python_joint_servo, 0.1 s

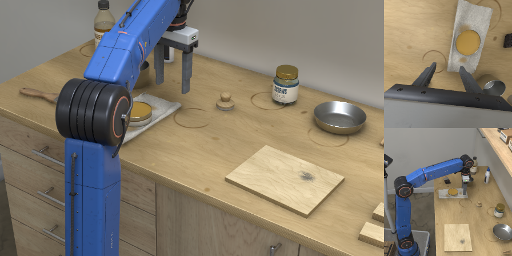R joints -27 3 80 0 97 18, 768 180 94, -1 0 -100, -15 99 0, 76. Camera -310 -912 895, 62 58 -52, 69 -72 2
arm.servo_j([-0.463, 0.058, 1.398, 0.007, 1.692, 0.316])
arm.gripper.move(0.076)

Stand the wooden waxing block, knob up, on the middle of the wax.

arm.servo_j([-0.392, 0.122, 1.313, -0.001, 1.718, 0.245])
arm.gripper.move(0.066)
